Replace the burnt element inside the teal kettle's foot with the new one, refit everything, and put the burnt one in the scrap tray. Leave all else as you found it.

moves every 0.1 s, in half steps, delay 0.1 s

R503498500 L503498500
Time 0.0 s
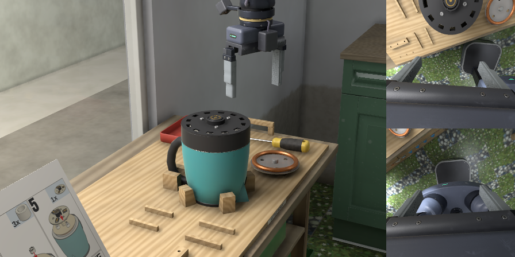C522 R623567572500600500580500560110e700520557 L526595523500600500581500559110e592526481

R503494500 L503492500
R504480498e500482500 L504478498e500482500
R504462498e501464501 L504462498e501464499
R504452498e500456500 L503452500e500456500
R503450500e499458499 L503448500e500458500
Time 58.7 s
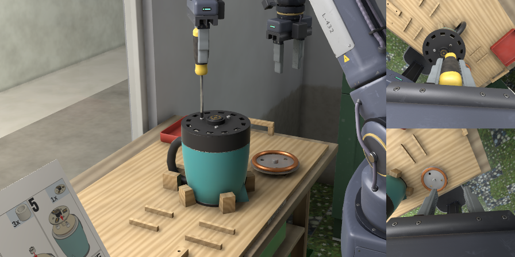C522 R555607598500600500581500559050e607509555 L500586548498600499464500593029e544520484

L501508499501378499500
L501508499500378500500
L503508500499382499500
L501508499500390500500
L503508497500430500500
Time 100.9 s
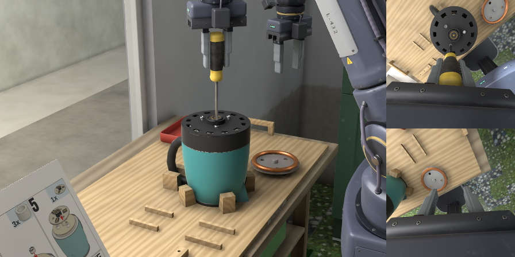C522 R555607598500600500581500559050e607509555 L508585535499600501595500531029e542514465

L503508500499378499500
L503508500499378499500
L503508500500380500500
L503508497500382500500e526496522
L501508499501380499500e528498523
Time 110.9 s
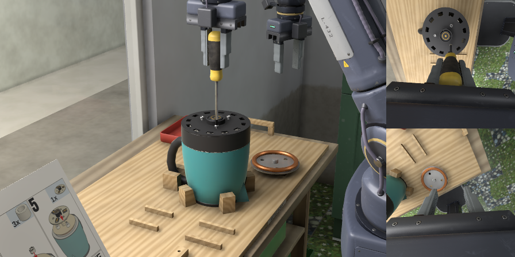C522 R555607598500600500581500559050e607509555 L508585535500600502594501466029e540515464

L503508497499380499500
L503508497500382500500
L503508497500382500500
L503508497500380500500
L503508500499380499500
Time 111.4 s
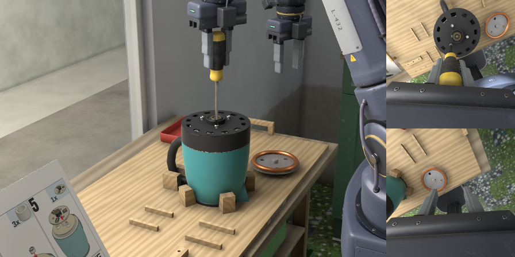C522 R555607598500600500581500559050e607509555 L508585535499600501581501559029e545514466

L503508500499380499500
L504508498500380500500
L503508497500378500500
L501508499500382500500
L501508499500378500500
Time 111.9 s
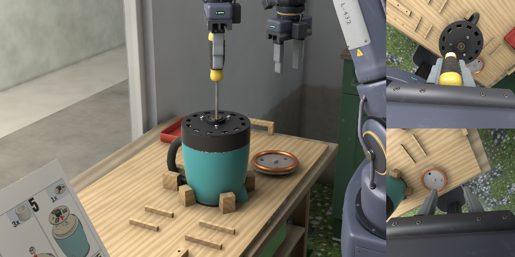C522 R555607598500600500581500559050e607509555 L508585536499600499474501596029e551513472

L501508499500380500500e528500526
L501508499500380500500
L501508499500378500500
L501508499500380500500
L501508499500388500500
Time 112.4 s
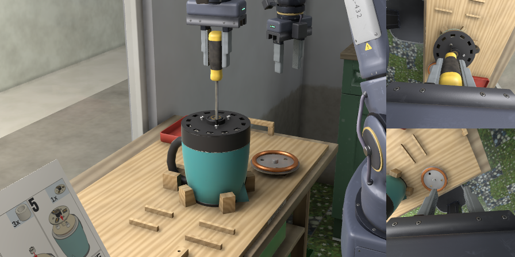C522 R555607598500600500581500559050e607509555 L508585536500600499405501532029e557513477

L501508499500426500500
hold
L501508499500494500500
hold
L500506497
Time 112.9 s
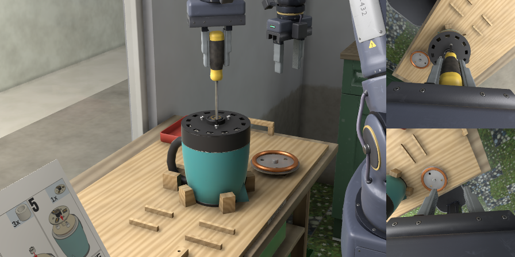C522 R555607598500600500581500559050e607509555 L508585536501600499401501490029e560513480

L501488496
L500466494
L490444482
L476440464
L458462439
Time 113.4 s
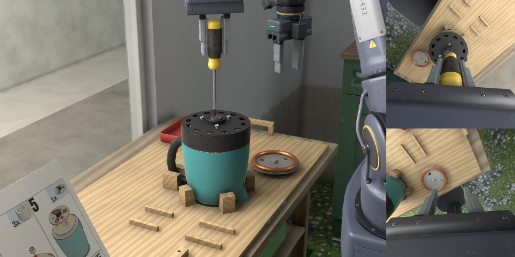C522 R555607599500600500581500559050e607509555 L505576533501600499401501489029e559512476

L442488421
L435500412
R500498494500498500506 L435502412
R488500483500496500500 L436500410
R475500468500494500500 L436500410
